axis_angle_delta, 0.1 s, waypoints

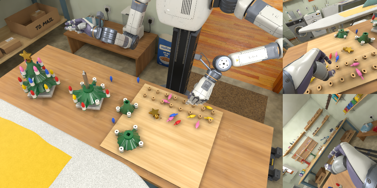R 458 -459 300, 62 -79 0, -79 -62 0, 11, tips 15 28 125, 15 65 125, 6 44 74, -10 40 66, -22 39 59. L 456 206 89, 3 -37 -93, -100 -4 -1, 12, tips 15 -27 124, 15 -66 125, 7 -43 74, -10 -40 66, -21 -39 60. Base. Camera 1127 301 843, -59 -31 -74, -46 89 0

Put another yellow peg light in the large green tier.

right position: 0.1 0.0 -0.1; gripper: 1.1; thumb: 0.0 0.0 0.0; index: -0.1 0.0 0.0; middle: 0.0 0.0 0.0; ring: 0.0 0.0 0.0; little: 0.0 0.0 0.0
left position: -4.7 7.3 -1.6; rotation: 0.94 0.14 -0.30 4.6; gripper: 1.2; thumb: 0.0 -0.1 0.0; index: 0.0 0.0 0.0; middle: 0.0 0.0 -0.1; ring: 0.0 0.0 0.0; little: 0.0 0.0 0.0
base: 0.0 0.0 0.0
